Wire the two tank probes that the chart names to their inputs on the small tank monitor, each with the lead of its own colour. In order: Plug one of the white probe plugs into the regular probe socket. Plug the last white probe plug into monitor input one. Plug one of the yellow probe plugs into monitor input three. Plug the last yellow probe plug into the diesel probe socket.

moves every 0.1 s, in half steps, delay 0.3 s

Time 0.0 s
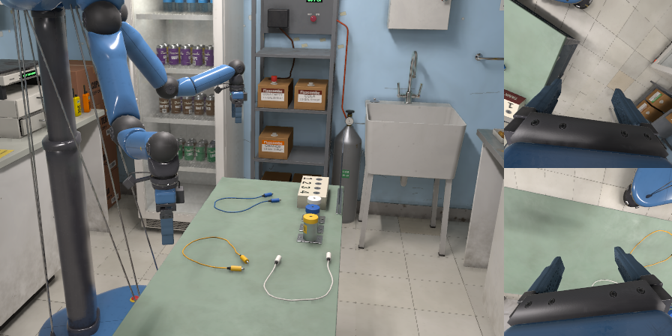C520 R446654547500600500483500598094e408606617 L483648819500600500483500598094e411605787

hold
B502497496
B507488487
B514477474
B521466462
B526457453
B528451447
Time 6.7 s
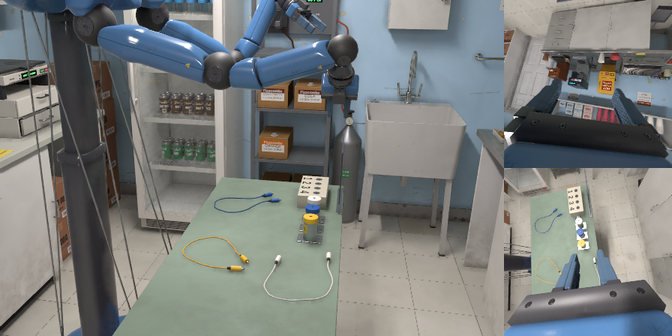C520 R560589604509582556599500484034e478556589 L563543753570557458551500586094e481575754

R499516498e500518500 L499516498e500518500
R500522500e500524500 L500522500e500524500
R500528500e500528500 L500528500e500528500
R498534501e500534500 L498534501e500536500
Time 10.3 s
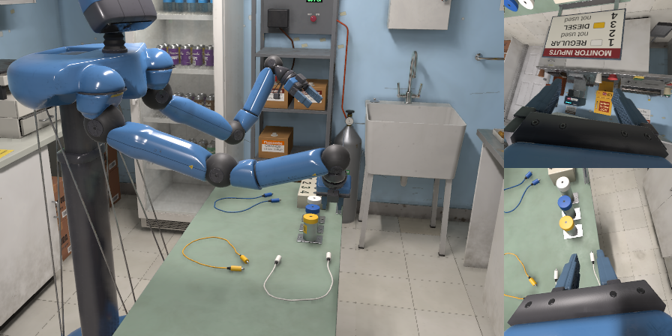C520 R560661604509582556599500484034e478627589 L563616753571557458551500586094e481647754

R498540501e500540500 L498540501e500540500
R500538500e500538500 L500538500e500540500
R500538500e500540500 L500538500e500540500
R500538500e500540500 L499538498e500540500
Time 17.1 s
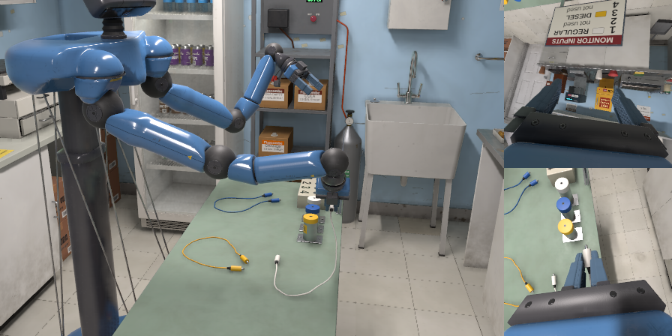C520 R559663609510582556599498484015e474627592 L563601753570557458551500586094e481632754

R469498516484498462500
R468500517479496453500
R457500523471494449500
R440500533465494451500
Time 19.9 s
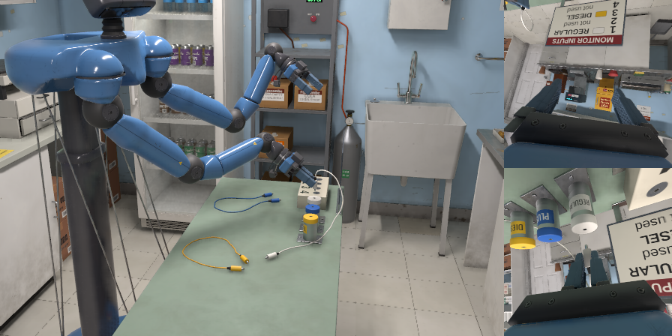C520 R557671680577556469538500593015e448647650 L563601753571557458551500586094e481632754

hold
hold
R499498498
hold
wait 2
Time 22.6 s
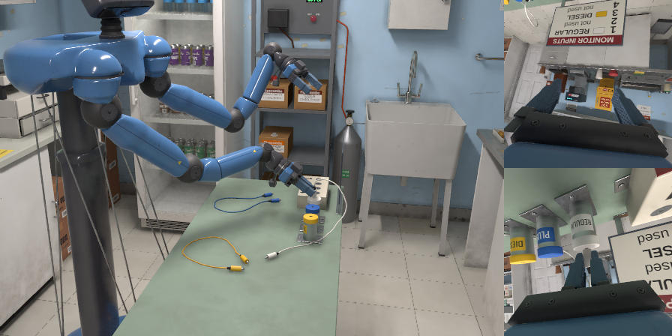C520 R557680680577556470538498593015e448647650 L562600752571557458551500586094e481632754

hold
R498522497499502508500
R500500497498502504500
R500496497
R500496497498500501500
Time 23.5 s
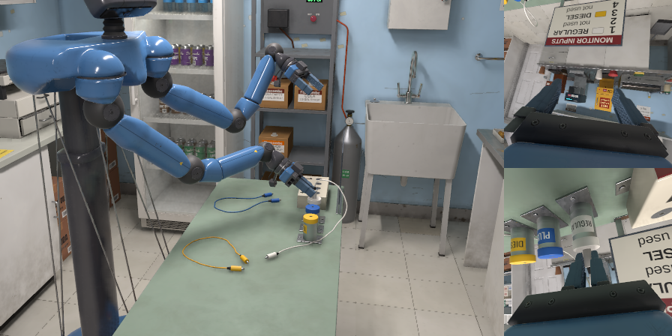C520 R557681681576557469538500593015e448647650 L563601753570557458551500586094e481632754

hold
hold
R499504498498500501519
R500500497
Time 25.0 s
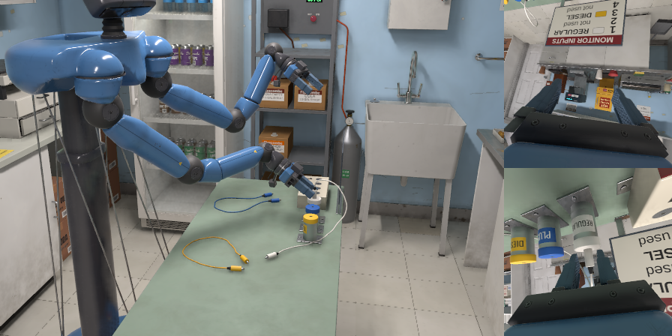C520 R557681680576557469538500593034e448647650 L563601753570557458551500586094e481632754

R428482465 L477546424494498502460
R427482428 L473556405486496508464
R438486399 L469560398478494514500
R450490385 L468564393476492518500
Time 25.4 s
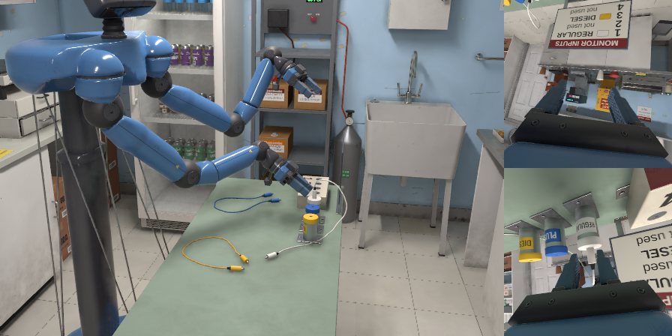C520 R548678679576557469538500593034e439656646 L560606744571557458550502587063e479641747

R457492382 L470566395476492521500
R459494380 L469568398477490525500
R460494379 L468566396475490529500
R461492381 L468564396476490531500
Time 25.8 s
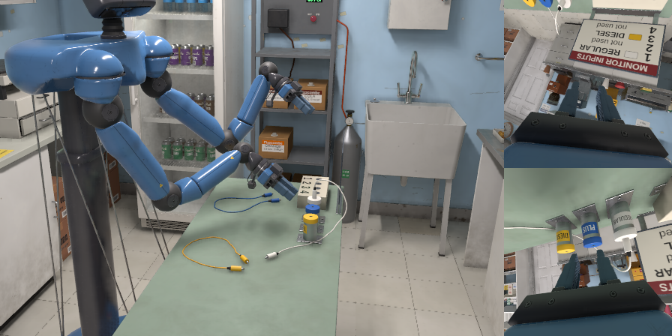C520 R535675657577557470537499593034e426669630 L554620721567558453544521587034e472654733

R461492381 L468566396477488533500
R461492381 L470566395478488537500
R462492381 L470566395480488540500
R463492382 L468566396483486541500
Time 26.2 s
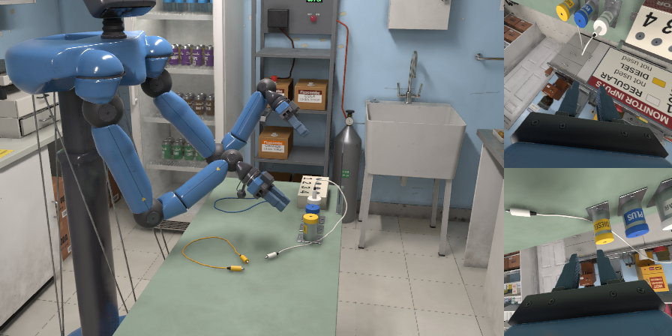C520 R526674631576557469537500593034e414675617 L547635698557562447529545584034e463662721

R463492382 L468566396486486541500
R461494381 L469566398489488541500
R460494382 L469564398492488542500
R461492384 L468564396497486542500
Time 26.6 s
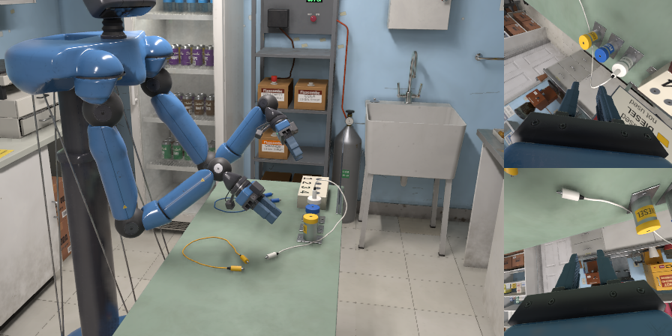C520 R517672605576557469537500593034e402677610 L540650675543570443503562578034e458666711

R463492382 L469564398500486543500
R462494381 L469564398504488542500
R461492381 L470562402510490543500
R463492382 L473556412519490548500
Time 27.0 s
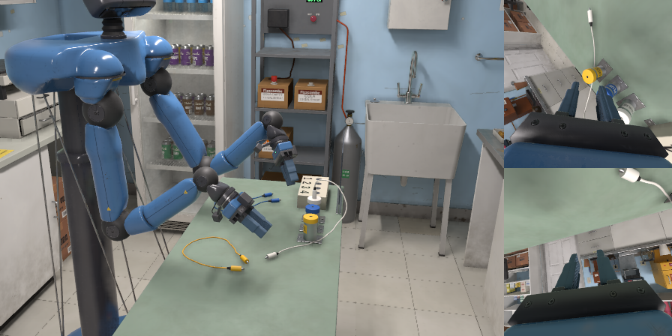C520 R508671575576557470537500593034e396678608 L532667648522580444471561574034e457666701

R462492385 L477548424526492551500
R467494402 L481540439527496548500
R474496419 L483534448527496545500
R478496439 L481536449525498536500
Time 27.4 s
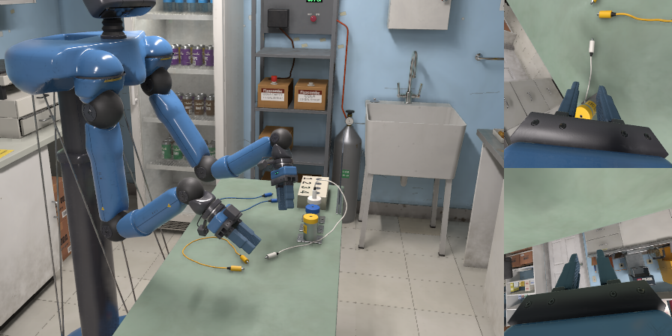C520 R500669552577557469537500593034e398678606 L527678630499589454450539577034e464657688

R484496457 L478544441519500528500
R492496473 L478544449513500517500
R497498490 L484534467
L491524485
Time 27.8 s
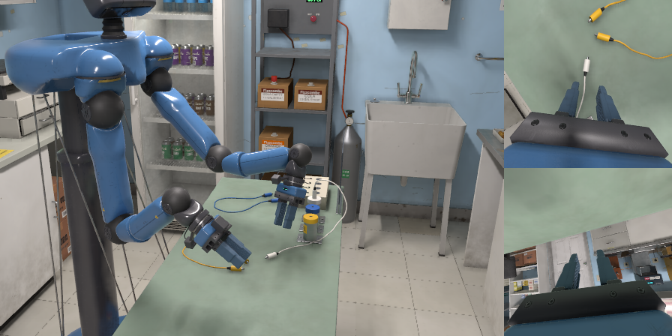C520 R495668535576557469537500593034e402677601 L523687618471591472441506580034e474642675

hold
L498502501498500501500
hold
hold
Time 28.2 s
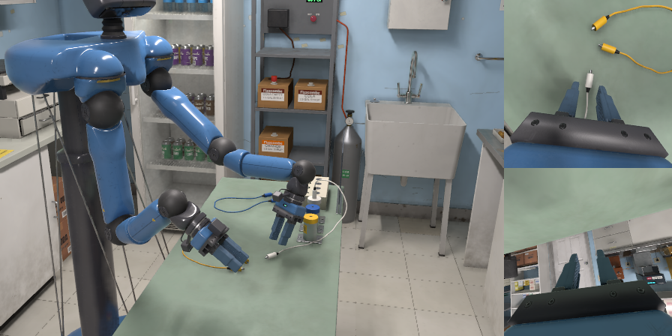C520 R494668533576557469538500593034e402677600 L520694611466591476441500581034e474638672

hold
hold
hold
hold
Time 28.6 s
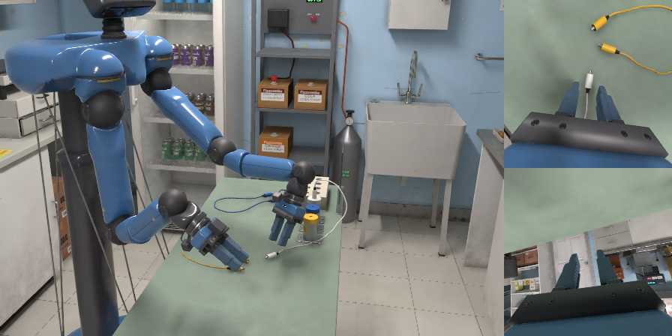C520 R494668533576557469538500593034e402677600 L520694611466591475441500581034e474638672

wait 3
R498500501 L497508500
L493518498
R500500500 L489528496502498499500
L485536494
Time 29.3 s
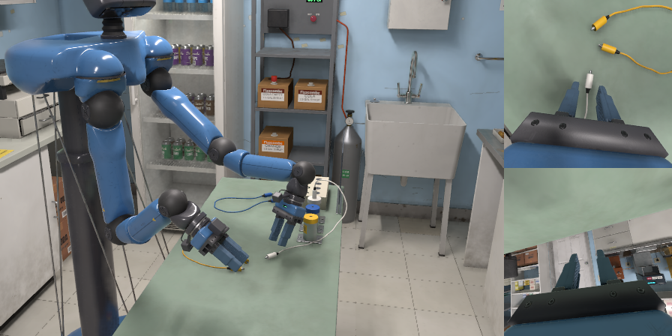C520 R494668533576557469538500593034e402677600 L520695611466591475441500581034e474638672

L486536495
L491528495
L495518496
L496512498
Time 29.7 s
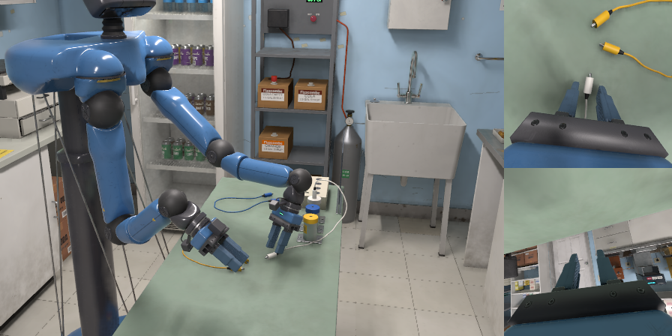C520 R494668533576557469538500593034e402677600 L517702610466591475440499580034e472640671

hold
hold
L499502498
hold
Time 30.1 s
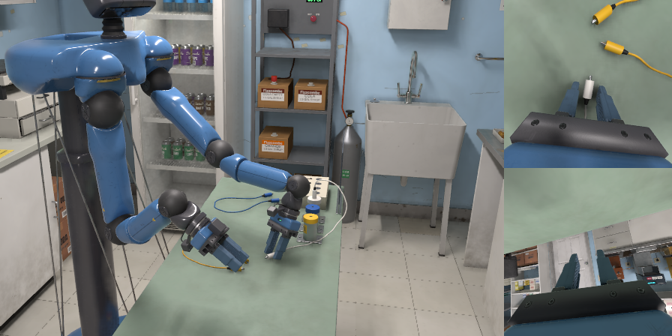C520 R494668533576557469538500593034e402677600 L516705609467591475440500580034e472640671

hold
L497502500500500500466
hold
hold
hold
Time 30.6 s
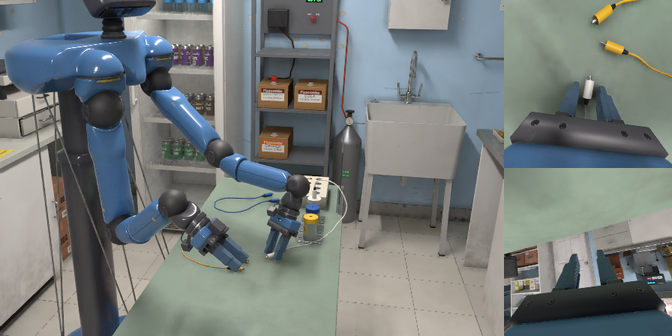C520 R494668533576557469538500593034e402677600 L516705609467591475440500580034e472641671

hold
hold
hold
hold
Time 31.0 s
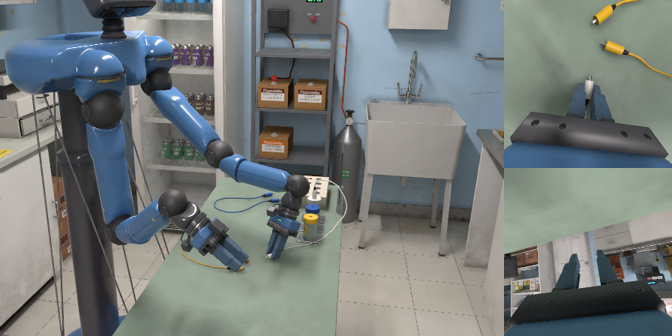C520 R494668533576557469538500593034e402677600 L516705609467591475440500580015e472641671

L500488500
L501470502499500498500
L505446504493502490500
L506432508487502483500
L506430508479504473500
L506438508474506462500
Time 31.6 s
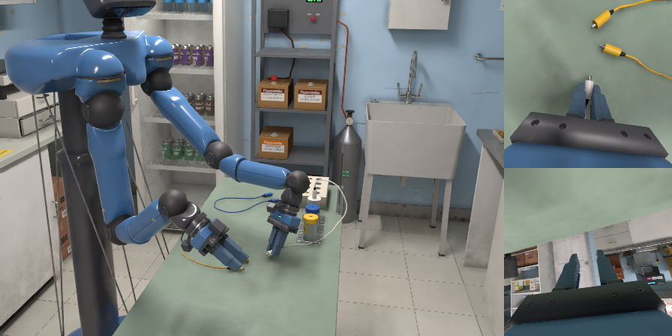C520 R494668533576557469538500593034e402677600 L517698609470591473440504580014e470644673

L509444508469506453500
L509446508467506450500
L510444513468508449500
L512440516470508448500
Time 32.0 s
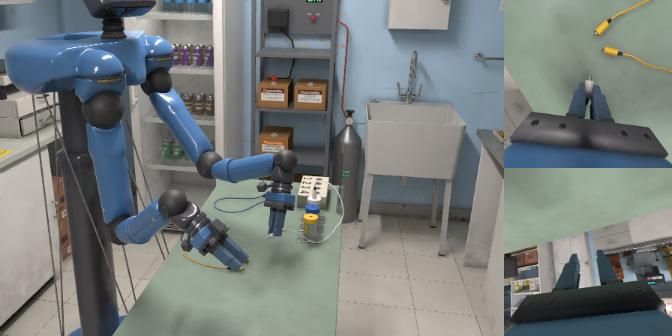C520 R494668533576557469538500593034e402677600 L518684611494590456449535579014e460657681

L518432534474508447500
L529424561480504445500
L536428586487498447500
L539444604494494449500
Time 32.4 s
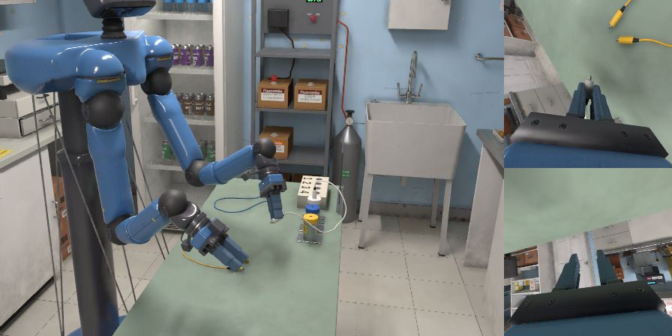C520 R494668533576557469538500593034e402677600 L521671616524574437474567570014e449667691

L539460614502492453500
L539470616509490456500
L538480619513488457500
L537488620517488459500
